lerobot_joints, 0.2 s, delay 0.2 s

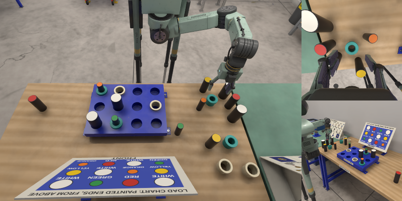R joints -92 105 74 103 -108 -102 -9, 595 285 134, 0 0 -100, -12 -99 0, 75. Torso joints 619. Base. Camera 1078 -81 770, -54 3 -84, 2 100 3
{"j1.pos": -91.8, "j2.pos": 104.7, "j3.pos": 74.2, "j4.pos": 103.4, "j5.pos": -108.3, "j6.pos": -101.5, "j7.pos": -8.7, "grip.pos": 63, "t1.pos": 618.6, "forward.pos": 0.0, "left.pos": 0.0, "turn_left.pos": 0.0}

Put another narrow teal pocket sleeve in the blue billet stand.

{"j1.pos": -92.5, "j2.pos": 100.0, "j3.pos": 79.9, "j4.pos": 107.6, "j5.pos": -102.6, "j6.pos": -96.5, "j7.pos": -9.9, "grip.pos": 63, "t1.pos": 618.9, "forward.pos": 0.0, "left.pos": 0.0, "turn_left.pos": 0.0}
